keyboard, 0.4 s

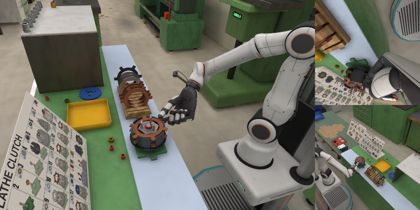R 40 572 699, -69 -7 -72, 10 98 -19, 0, tips 22 56 176, 23 74 178, 9 64 89, -14 61 79, -31 60 72. Base. Camera 1498, 2 59 81, 100 -4 0

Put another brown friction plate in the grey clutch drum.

> d1 f3 s2
